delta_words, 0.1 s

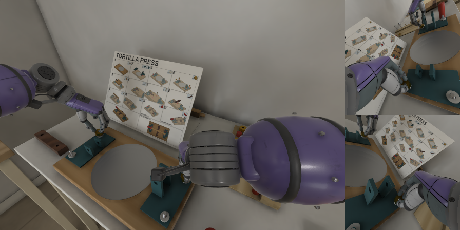R 37 379 250, 0 100 0, -6 0 100, 10, tips 15 34 124, 24 60 125, 7 58 124, -10 40 66. L -275 378 432, 0 100 1, -99 0 -17, 11, tips 15 -34 125, 24 -60 126, 6 -59 125, -10 -40 66. Base. Camera 446, 0 59 81, 100 0 0

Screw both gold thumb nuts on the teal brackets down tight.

R up 1 cw 14 open 1t500500500i500500500m500504503r500500500 L up 2 cw 13 close 1t501499500i500500500m500498502r500500500 B500500500
